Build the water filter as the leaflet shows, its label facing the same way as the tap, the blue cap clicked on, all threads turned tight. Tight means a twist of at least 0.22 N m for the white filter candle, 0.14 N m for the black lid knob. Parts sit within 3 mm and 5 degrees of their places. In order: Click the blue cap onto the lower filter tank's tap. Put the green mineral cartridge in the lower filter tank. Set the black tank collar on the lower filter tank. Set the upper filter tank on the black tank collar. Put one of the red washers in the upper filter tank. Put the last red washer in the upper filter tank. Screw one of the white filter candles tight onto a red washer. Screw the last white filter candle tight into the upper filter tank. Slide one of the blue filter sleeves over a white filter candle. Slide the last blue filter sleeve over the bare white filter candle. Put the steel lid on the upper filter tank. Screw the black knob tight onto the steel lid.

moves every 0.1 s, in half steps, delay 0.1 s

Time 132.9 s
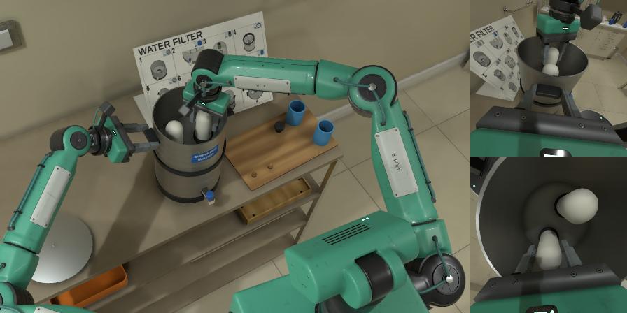C556 R506786463500600500408500540054e594710434 L473776445577546544550500413050e411766332

R502498498500390500500e499524510
R502498500500390500500
R504498500500392500500
R504500498500392500500
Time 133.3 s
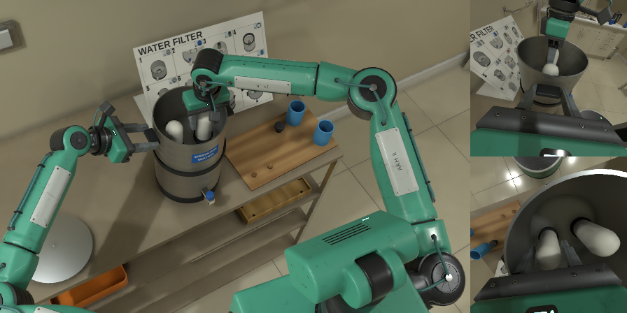C556 R506786463500600500408500462054e595715437 L473776445577546544550500413050e411766332

R504498498500390500500
R502500498500390500500
R502498498500392500500
R504498498500392500500e498514504
